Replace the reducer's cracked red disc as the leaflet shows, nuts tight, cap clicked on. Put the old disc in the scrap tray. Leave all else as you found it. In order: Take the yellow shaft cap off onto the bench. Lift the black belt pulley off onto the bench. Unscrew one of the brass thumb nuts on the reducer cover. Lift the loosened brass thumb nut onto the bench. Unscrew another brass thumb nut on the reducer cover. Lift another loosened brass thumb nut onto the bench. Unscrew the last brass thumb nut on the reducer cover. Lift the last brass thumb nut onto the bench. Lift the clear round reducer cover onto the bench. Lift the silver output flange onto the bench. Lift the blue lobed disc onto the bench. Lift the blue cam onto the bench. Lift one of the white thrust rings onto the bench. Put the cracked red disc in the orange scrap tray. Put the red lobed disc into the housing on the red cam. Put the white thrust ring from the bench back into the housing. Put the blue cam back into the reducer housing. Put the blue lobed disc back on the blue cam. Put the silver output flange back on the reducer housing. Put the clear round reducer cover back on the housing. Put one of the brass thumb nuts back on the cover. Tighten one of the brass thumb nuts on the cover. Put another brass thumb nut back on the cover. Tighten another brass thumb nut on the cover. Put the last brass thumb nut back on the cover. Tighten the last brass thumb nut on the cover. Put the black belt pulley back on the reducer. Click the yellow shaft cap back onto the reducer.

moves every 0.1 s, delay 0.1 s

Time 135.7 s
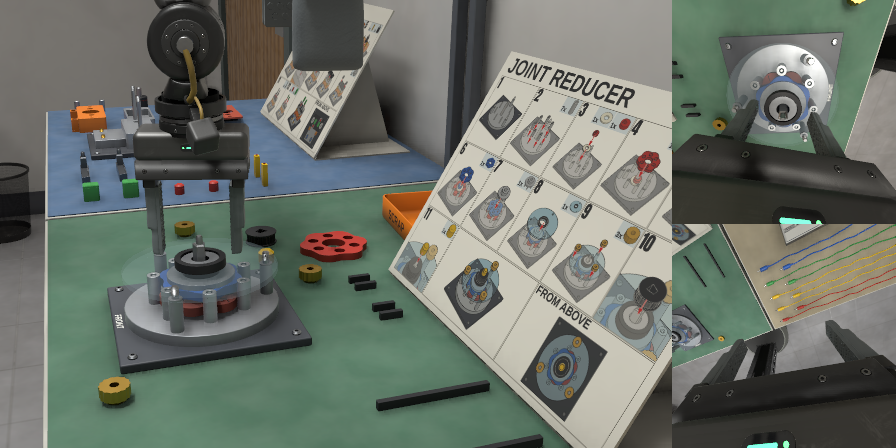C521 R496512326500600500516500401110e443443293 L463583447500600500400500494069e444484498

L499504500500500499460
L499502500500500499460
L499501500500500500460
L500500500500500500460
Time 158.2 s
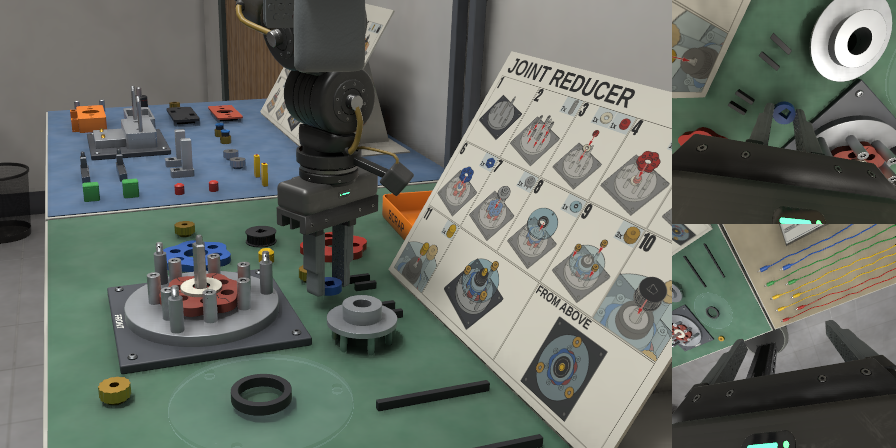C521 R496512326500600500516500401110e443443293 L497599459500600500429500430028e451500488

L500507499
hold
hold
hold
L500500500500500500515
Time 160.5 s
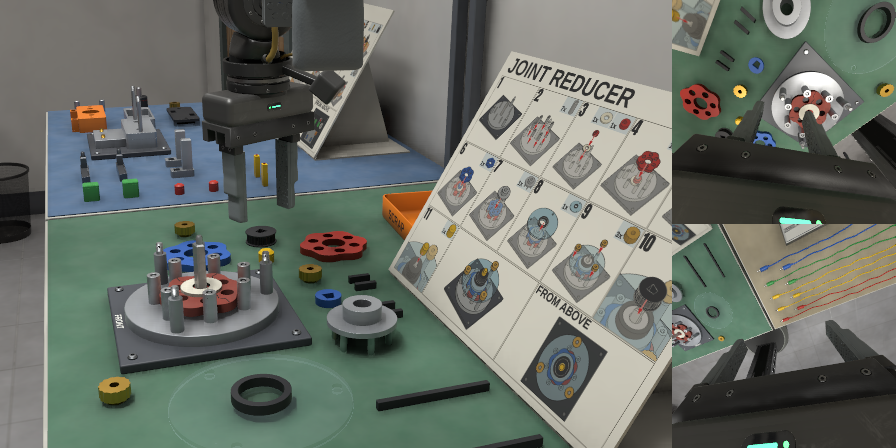C521 R496512326500600500516500401110e443443294 L477573452500600500429501430054e444481497

L464522488
L475532492
L487536496
L495533498e506522497
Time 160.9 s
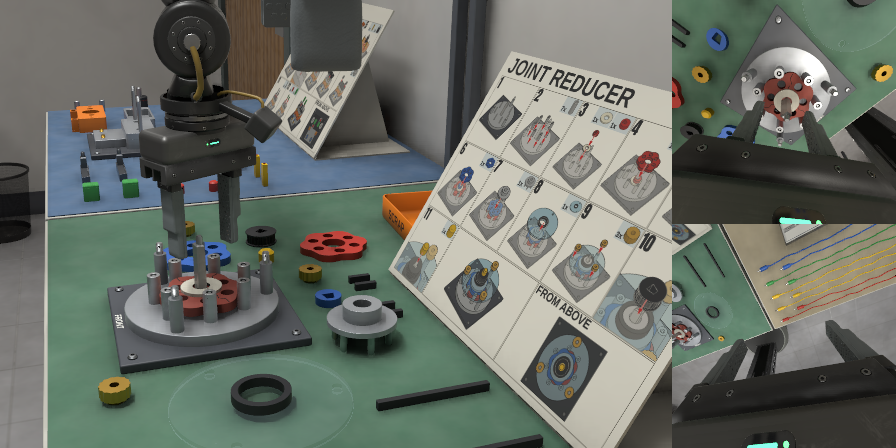C521 R496512326500600500516500401110e443443293 L463583448500600500429500430054e444486499

L499524500
L499515500
hold
L500502500
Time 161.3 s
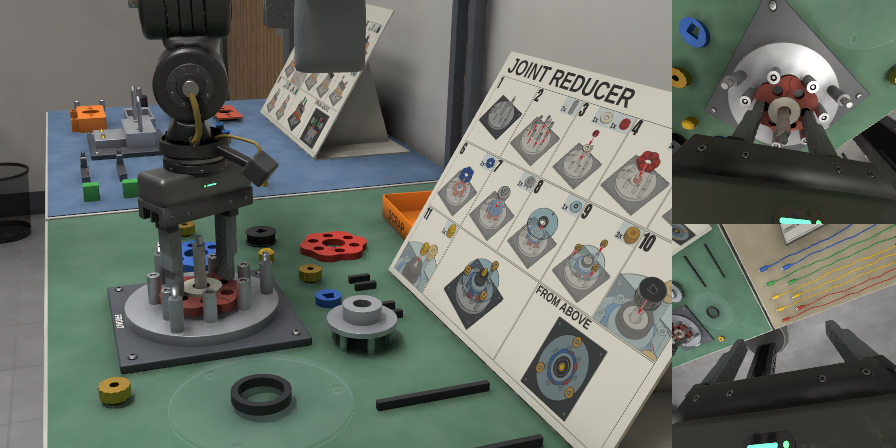C521 R496512326500600500516500401110e443443294 L463592448499600500429500430054e446494498

hold
L500500500500500500460
L500500500500500500460
L500500500500500500460
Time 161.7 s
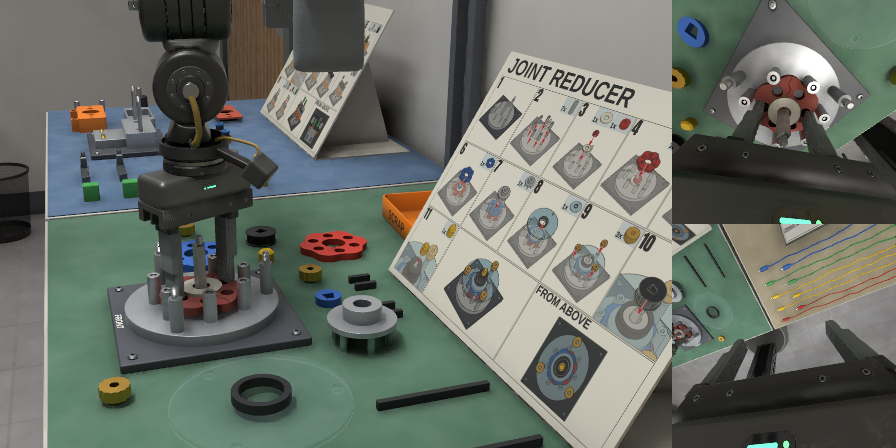C521 R496512326500600500516500401110e443443294 L463592448500600500429500430050e446494498

L500500500500500500460
L499500500500500500490
L499500500500500500490
L500500500500500500490
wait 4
L500493500
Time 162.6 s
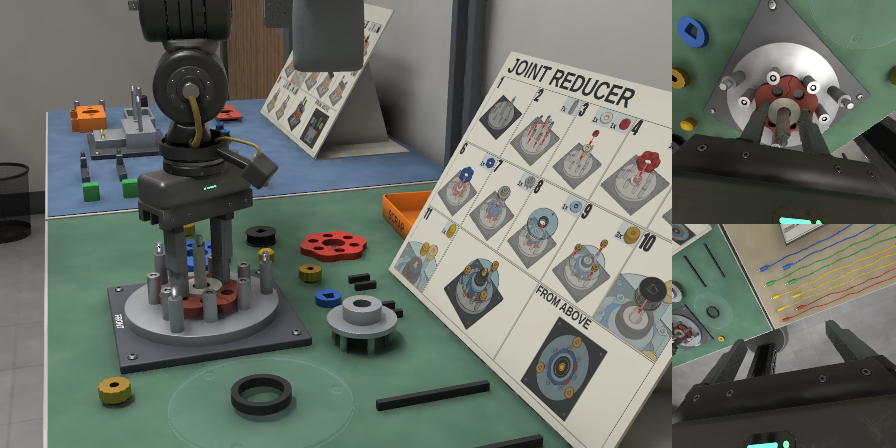C521 R496512326500600500516500401110e443443294 L463592447500600500429500430042e446494498

L500485500
L500476500
L499469500
L499465502
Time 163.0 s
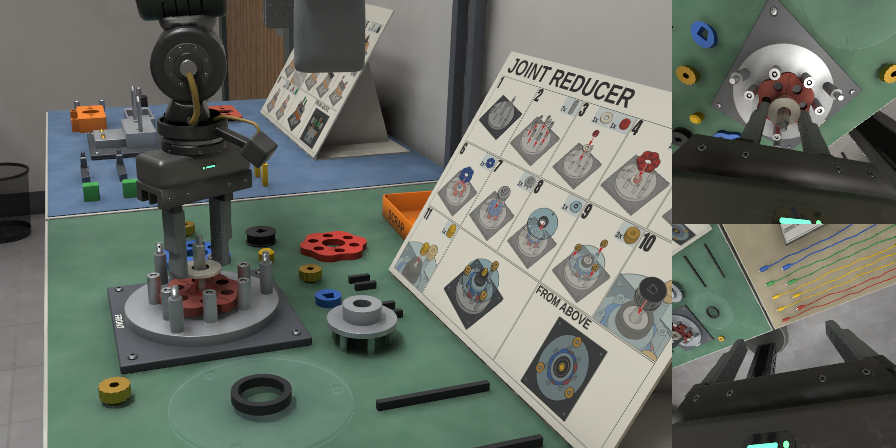C521 R496512326500600500516500401110e443443294 L463585447500600500429500430042e445490499

L496466505500500500500e490474506
L490476515e486480516
L484487527e481488527
L477496539e475496537
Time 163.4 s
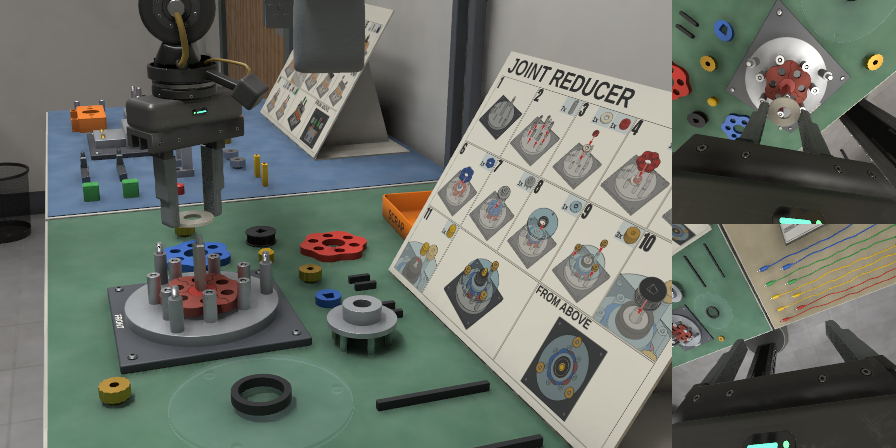C521 R496512326500600500516500401110e443443294 L460573452500600500429500430042e441480503

L473499546
L470500549
L469500550
L470500549
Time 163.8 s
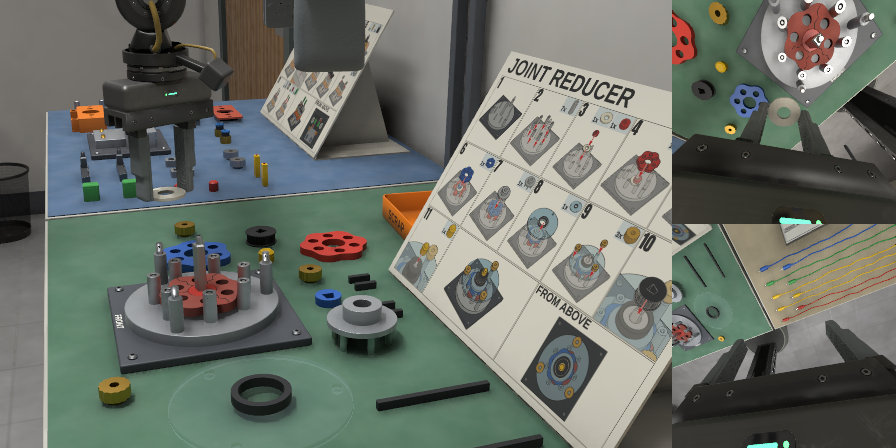C521 R496512326500600500516500401110e443443294 L449573470500600499429500430042e428480520

L471501548e453505541
L471504547e452508536
L472509545e453513532
L477522537
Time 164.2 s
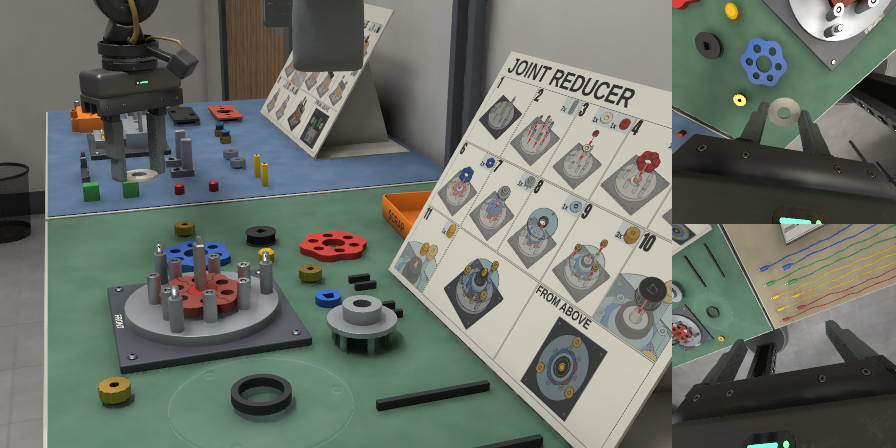C521 R496512326500600500516500401110e443443294 L437574490500600499429500430042e409483537

L485533525
L493542513
L498544505
L500540501
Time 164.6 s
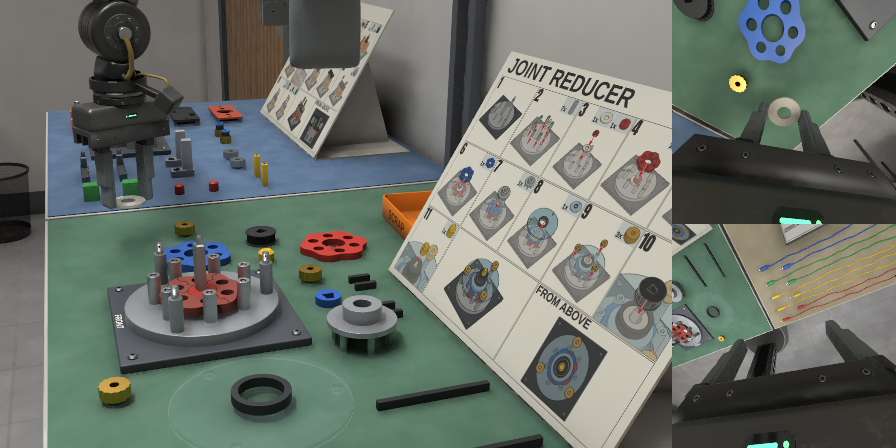C521 R496512326500600500516500401110e443443294 L431588500500600500429499430042e399493544

L500532500e508515498
L500522499e505511499
L500514500e503507499
L500507500
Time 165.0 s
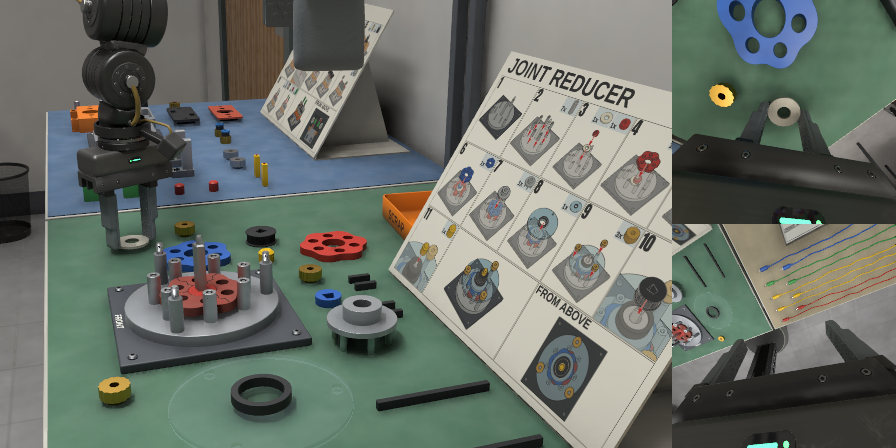C521 R496512326500600500516500401110e443443293 L431601500500600500429500430042e402501544

L500502500
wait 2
L500501500500500500514
L500501500500500500513
hold
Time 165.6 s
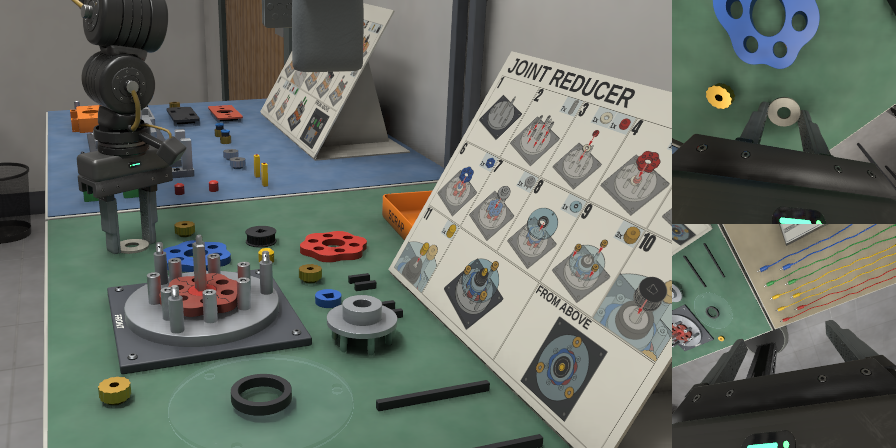C521 R496512326500600500516500401110e443443294 L431601500500600500429500430042e402502544

hold
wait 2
L500495500
L500486500
L500472500
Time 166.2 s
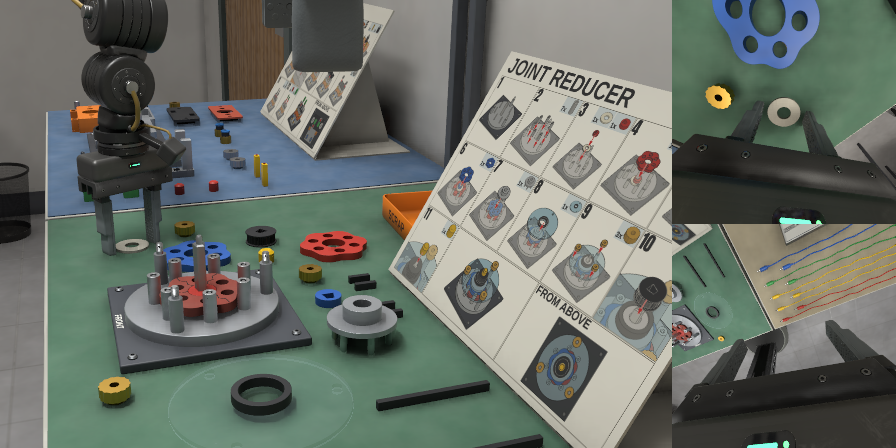C521 R496512326500600500516500401110e443443294 L431601500500600500429500430055e402501544

L500458499
L502450496500501500500
L505450490500502500500
L511460480500504500540e515470486
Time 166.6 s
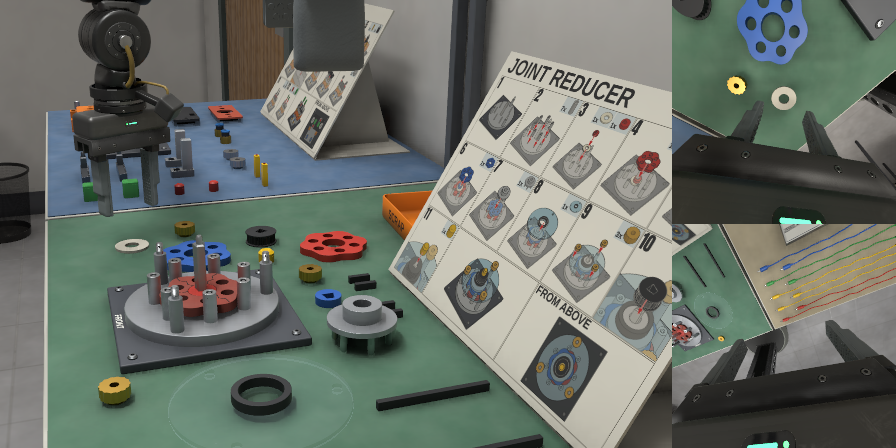C521 R496512326500600500516500401110e443443294 L431585499500600500429500430055e398493544

L519474468500508501540
L525486458500510501540
L529495453500511501530
L529499451500512500500
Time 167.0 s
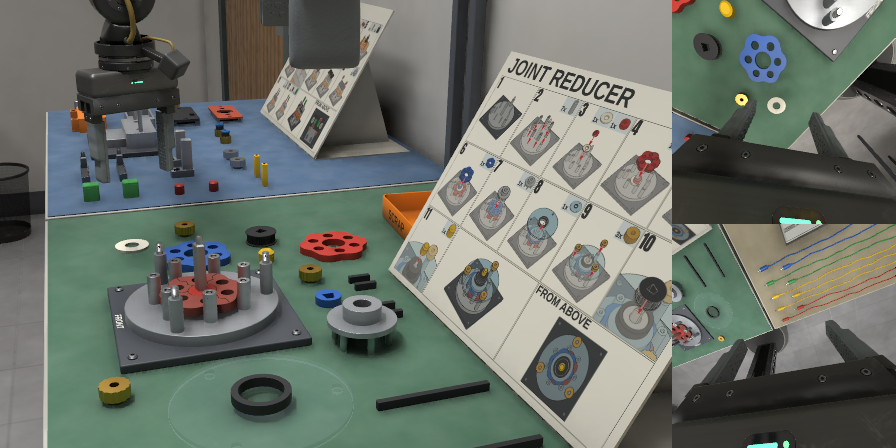C521 R496512326500600500516500401110e443443294 L438573487500600500422500437081e409483536

L529500451500512500500e546493458
L528500451500512499500e542493454
L529500451500512499500e538495454
L528501452499511500500e533500455
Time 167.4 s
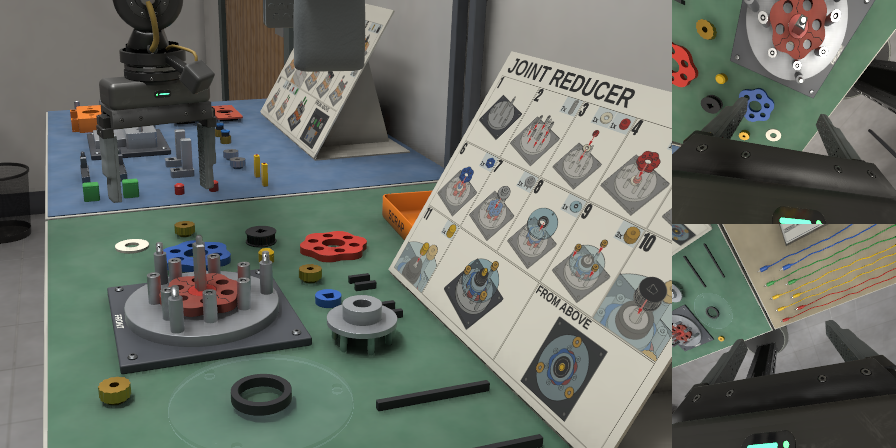C521 R496512326500600500516500401110e443443294 L451573467500600500413500452096e429480518

L527503455499510500500e528502458
L521512464500509500500
L514524475500506499500
L508530487499503499500
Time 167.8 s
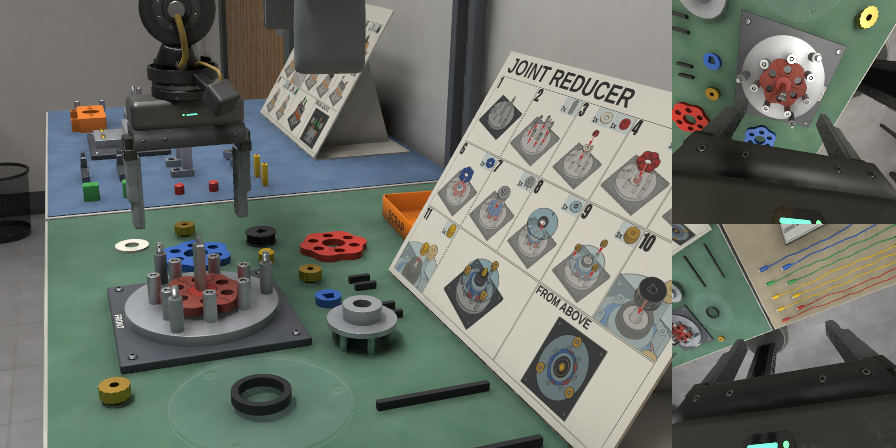C521 R496512326500600500516500401110e443443294 L462575449499600500406500465096e442481501

L504527495
L501517500
hold
L499501500
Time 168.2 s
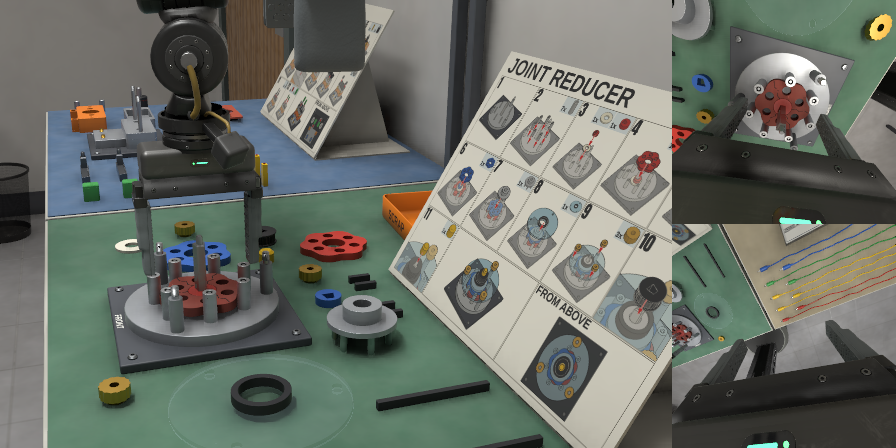C521 R496512326500600500516500401110e443443294 L464586445500600500405500468096e446489497

hold
hold
hold
L500505501
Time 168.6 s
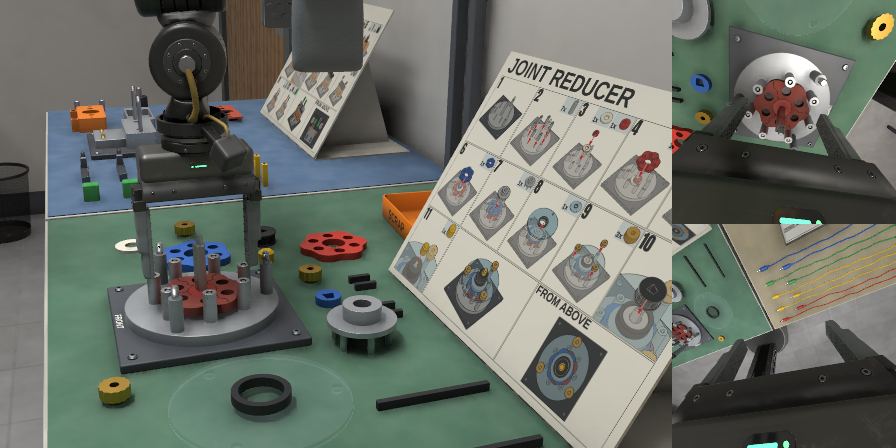C521 R496512326500600500516500401110e443443293 L464586445500600500405500468096e446489497

L500510501
L500515500
L501516500
L500514500
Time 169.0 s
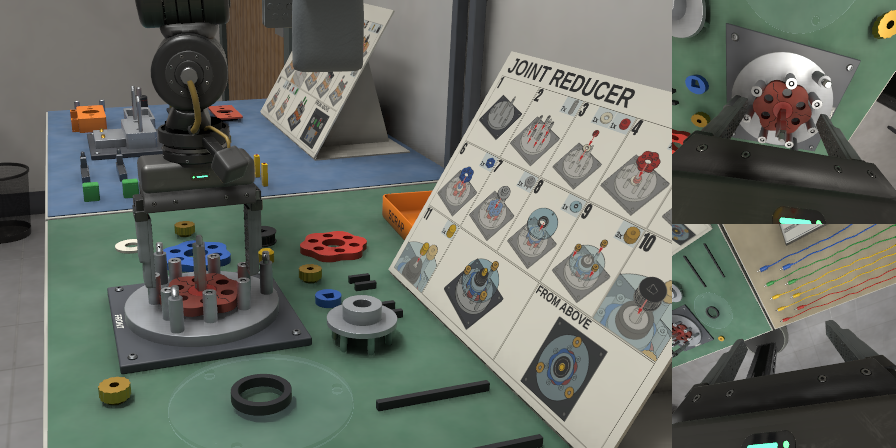C521 R496512326500600500516500401110e443443293 L464589445500600499405500468096e446492497

L500509500501500500500
L499505500
hold
hold
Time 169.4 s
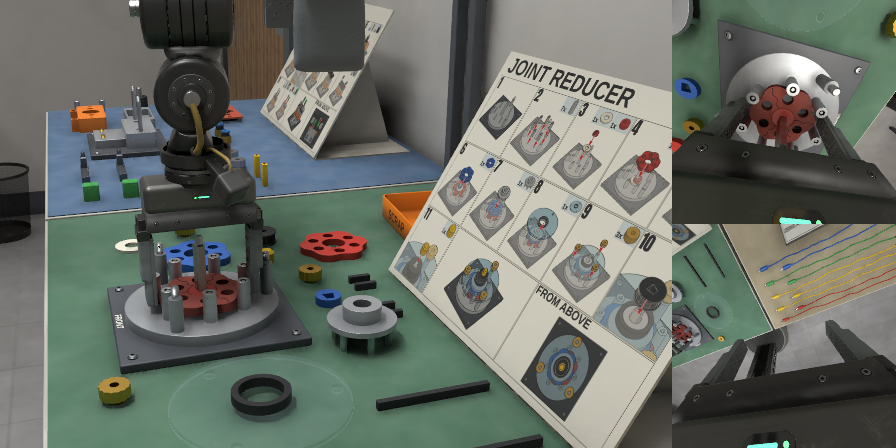C521 R496512326500600500516500401110e443443293 L464594445500600500405500468096e447495496

L500499500500500500460
L500499500500500500460
L500500500500500500460
L500500500500500500460
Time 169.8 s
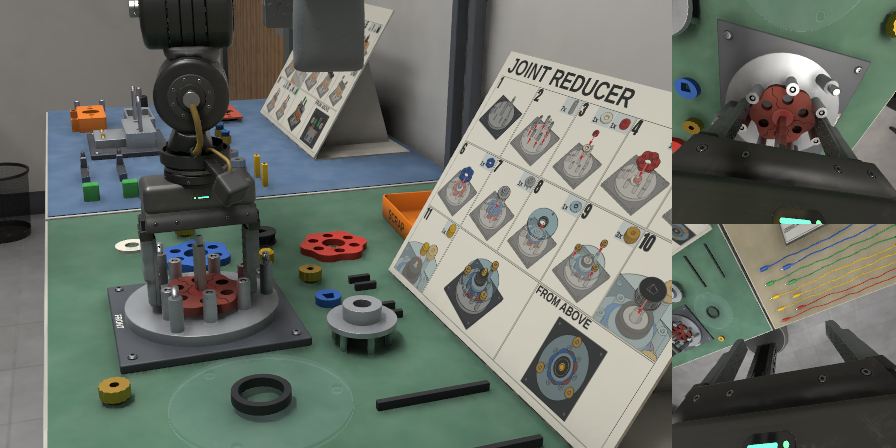C521 R496512326500600500516500401110e443443293 L464594445500600500405500468090e447495496

L500500500500500500490
L500500500500500500490
L500500500500500500490
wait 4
L500494500
L500488500e498488501
L500479500e496481503
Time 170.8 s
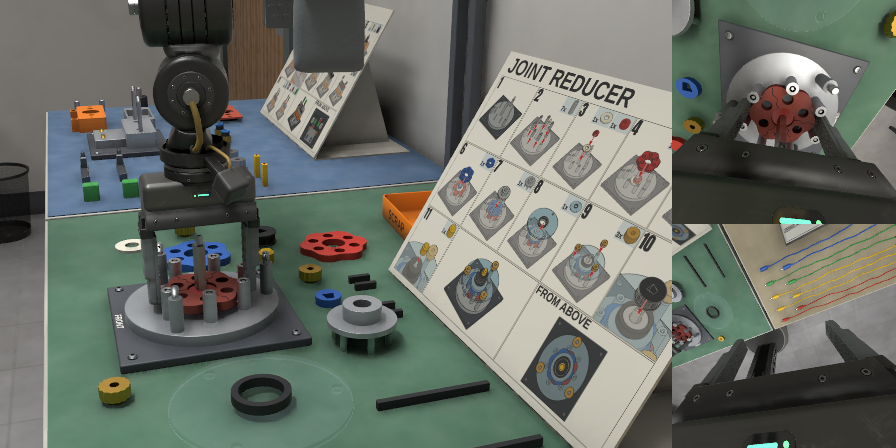C521 R496512326500600500516500401110e443443293 L464592445500600500405500468089e447495496

L499473500e495479504
L500467500e494476503
L500467500e493475504
L500472500e494480502
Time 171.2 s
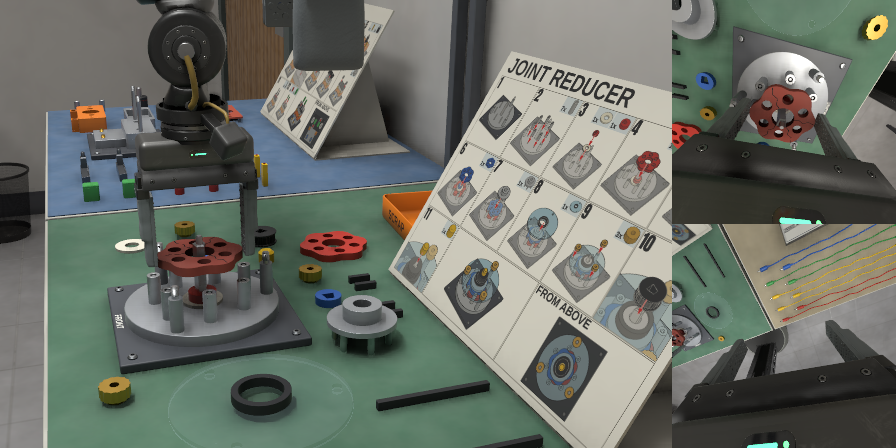C521 R496512326500600500516500401110e443443294 L464581445500600500405500468089e445487497

L500481500e495485503
L500490500
L500496500
hold
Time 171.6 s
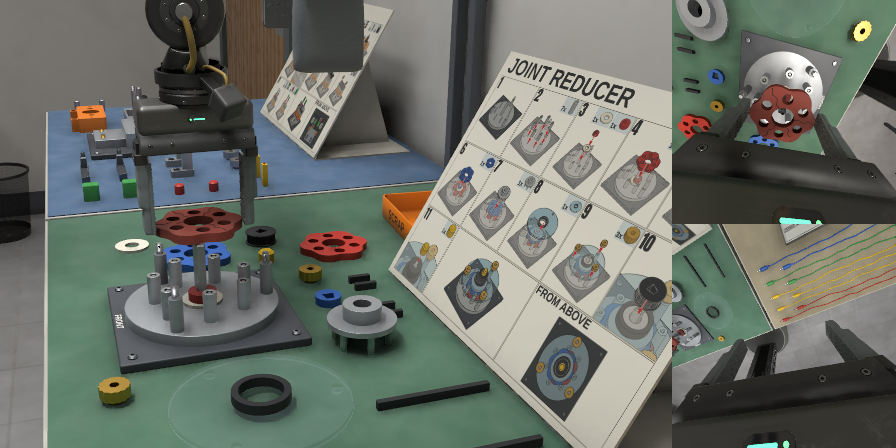C521 R496512326500600500516500401110e443443294 L464574445500600500405500468089e443480497

hold
B501500499
B509500497
B524500493
B539500488
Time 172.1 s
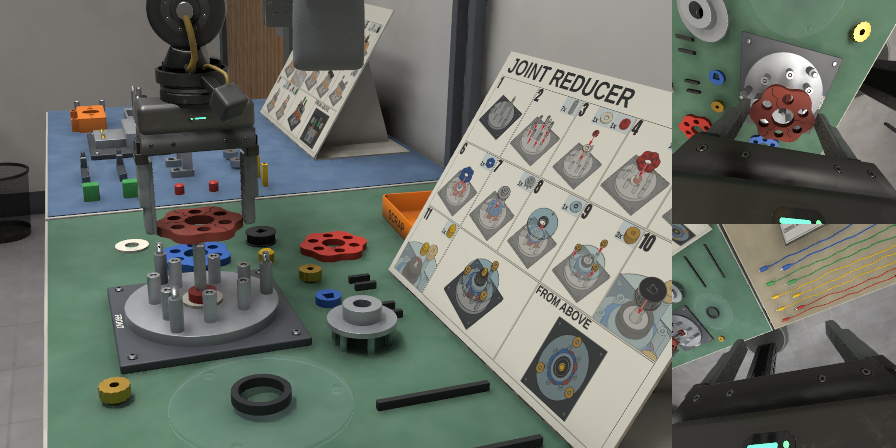C521 R496512326500600500516500401110e444443293 L464574445500600500405500468089e445480497

B549499485
B552499484
B548499487
B535500491
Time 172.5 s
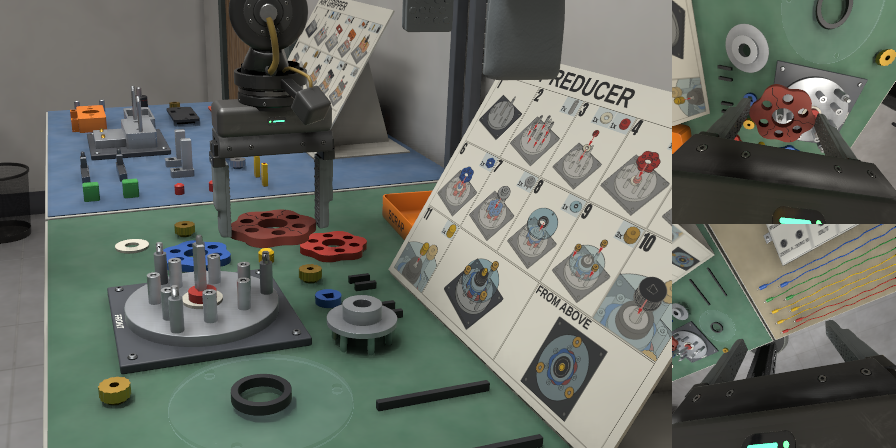C521 R514512323500600500512500401110e459443292 L487574443500600500404500472089e468480496

B518500495
hold
hold
hold
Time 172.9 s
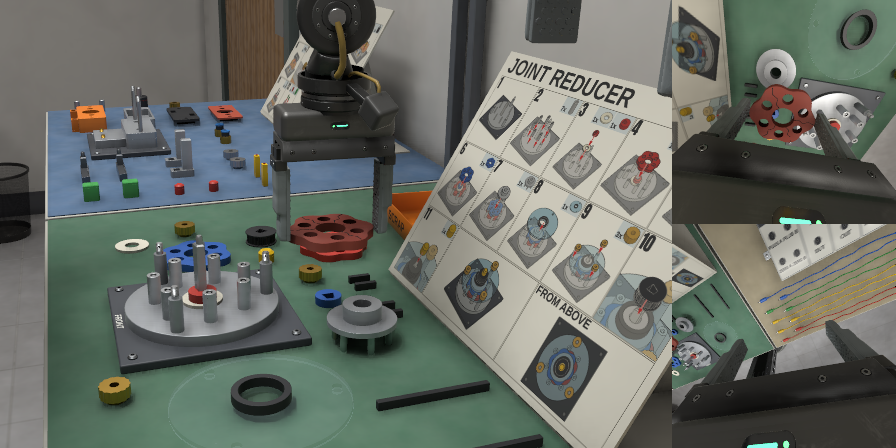C521 R523513321499600500510500401110e467443292 L498575442499600500404500474089e479480495

hold
hold
hold
hold
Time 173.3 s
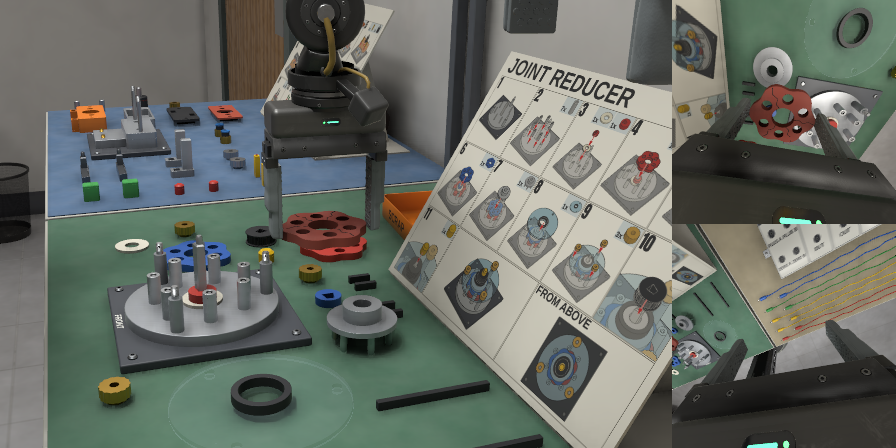C521 R522512321500600500510500401110e466443292 L497574442500600500404500474089e479480495

hold
hold
hold
L501500509
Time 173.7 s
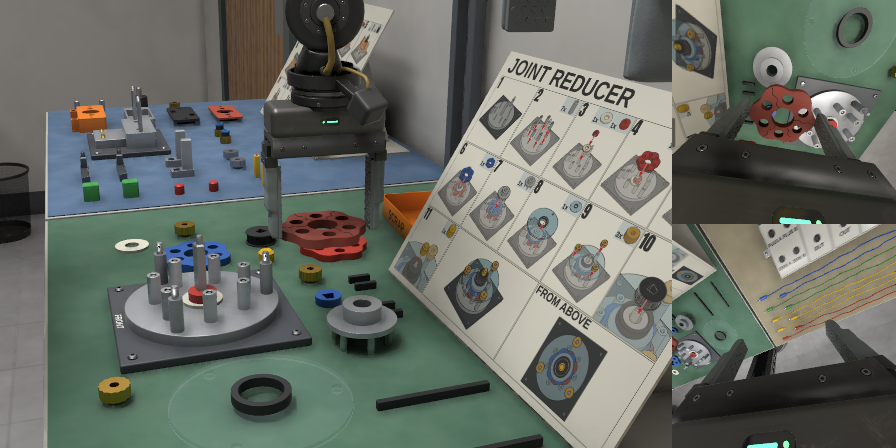C521 R521512321500600500510500401110e466443292 L496574442500600500404500474089e479480495

L501500520
L500499534
L500499545
L500499552
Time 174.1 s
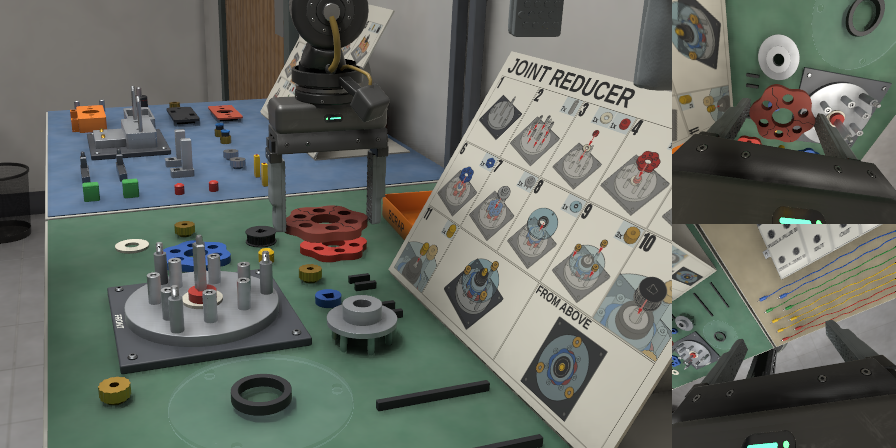C521 R521512321500600500510500401110e466443292 L497574449500600500404500474089e476480502

L501500555e474500540
L502500554e473499537
L501499554e472502536
L501499555e472503533
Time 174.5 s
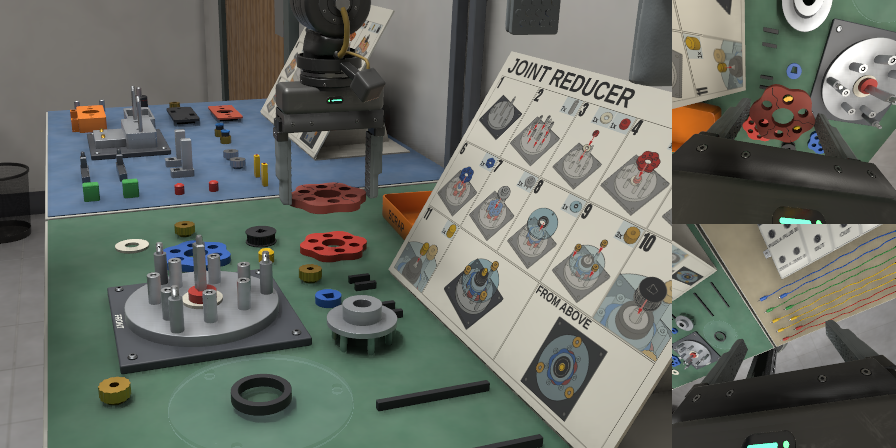C521 R521512321500600500510500401110e466443292 L497574472500600500404500474089e466481518

L503499554e474503528
L511500554e479503521
L520500549e489503511
L532500541e502502499
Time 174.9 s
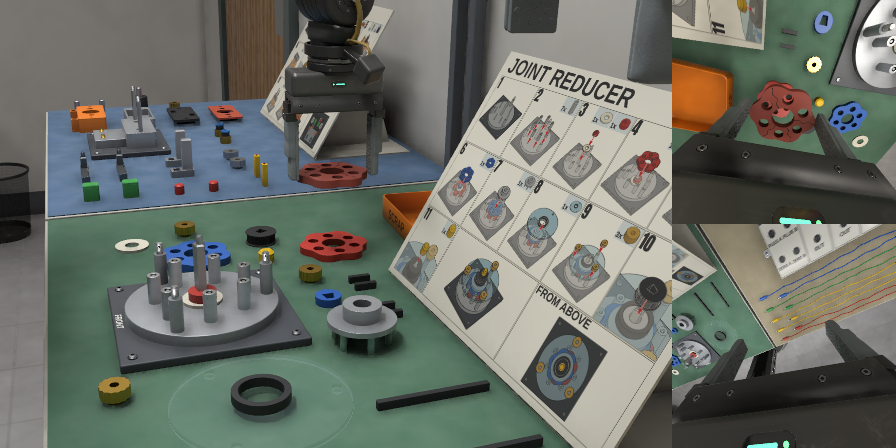C521 R521512321500600500510500401110e466443292 L499574494500600500403500474089e455482530

L542500531e515502487
L549500523e526503476
L552501518e532505468
L552505515
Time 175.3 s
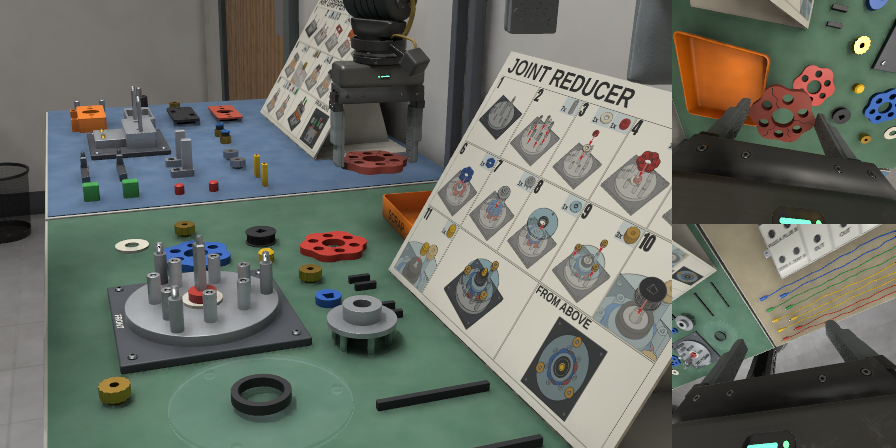C521 R521512321500600500510500401110e466443292 L514574509499600500404499474089e460484527

L547512514
L536522511
L525531506
L513530502
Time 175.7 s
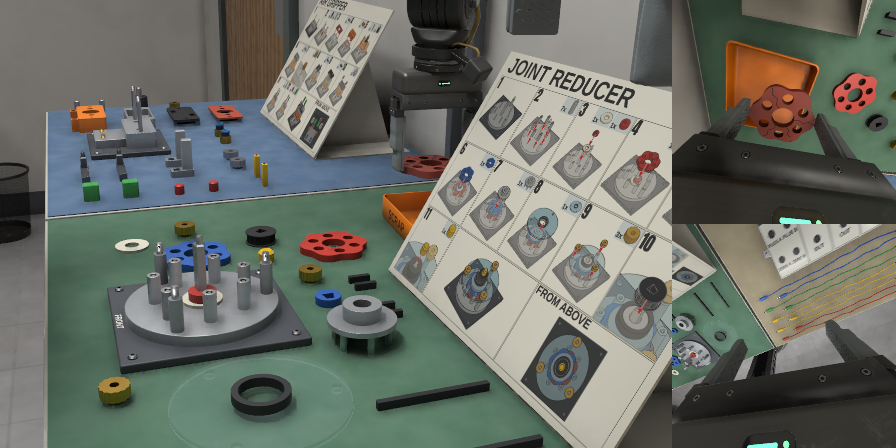C521 R521512321500600500510500401110e466443292 L533579515499600500404499474089e473491512

L505523500
L501512499
hold
hold
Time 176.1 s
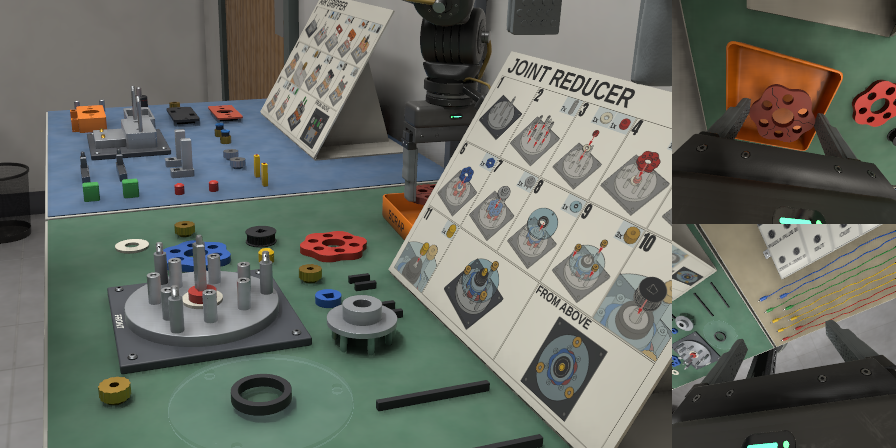C521 R521512321500600500510500401110e466443292 L536589516500600500404500474089e477499508

hold
L503500505
L505501510
L504508508e506517492
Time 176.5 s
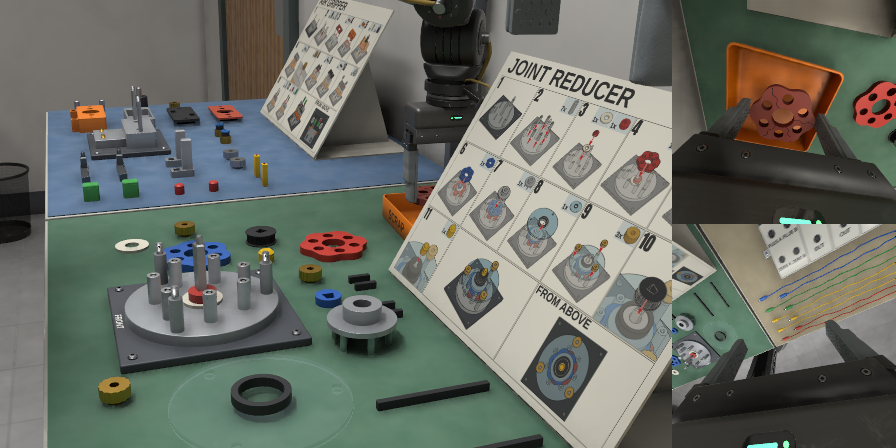C521 R521512321500600500510500401110e466443292 L537589517500600500404500474089e477499507

L501515504e504521494
L500520501
L500520500
L500516499
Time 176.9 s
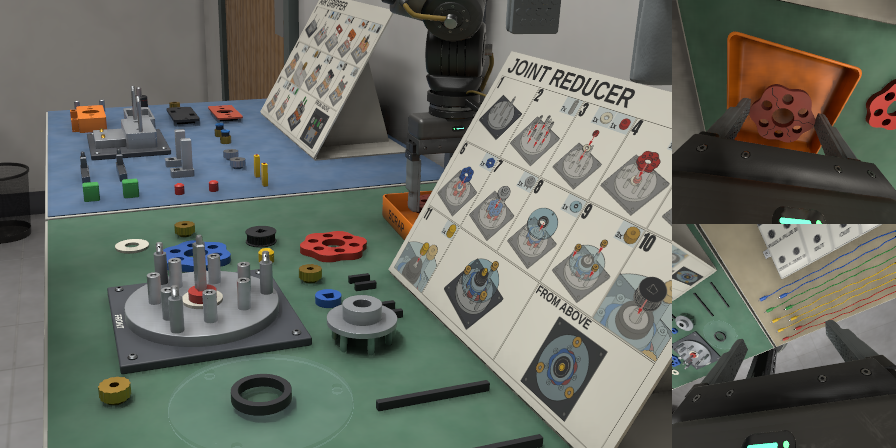C521 R521512321500600500510500401110e466443292 L538594519500600500404500474089e479507504

L500510500
L500504500
hold
hold
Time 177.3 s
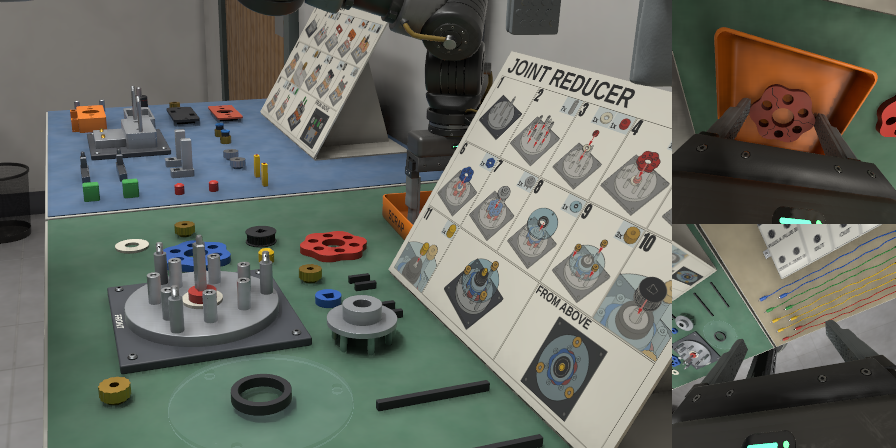C521 R521512321500600500510500401110e466443292 L538599519500600500404500474089e480510503

hold
L500501500499500500514
L500499500499500500511
L500492500
L500483500
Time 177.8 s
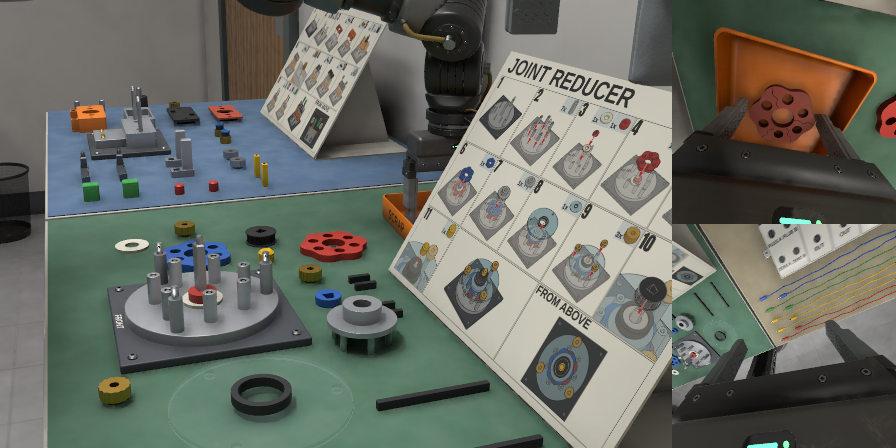C521 R521512321500600500510500401110e466443292 L538599519500600500404500474096e480511503

L499475500
L499471500
L497475500
L494484498
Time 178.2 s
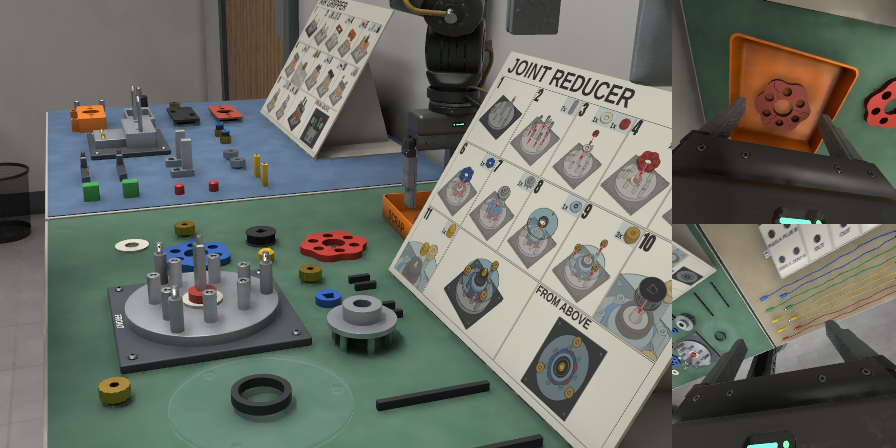C521 R521512321500600500510500401110e466443292 L538590519500600500404500474100e479504505

L484493495500500501500
L473498491
L461499488
L454498485e465490543
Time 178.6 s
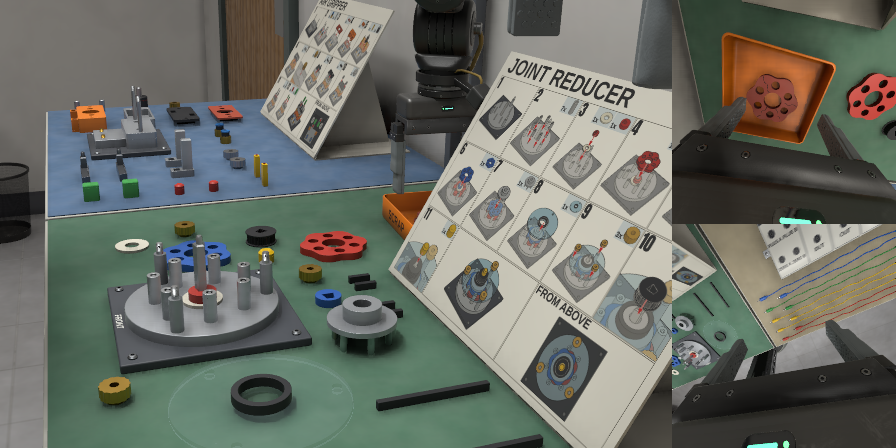C521 R522512321500600500510500401110e466443292 L532586517500600500404500474100e473498514

L451498483e466491537
L449500482
L452500479
L454500475500501501503
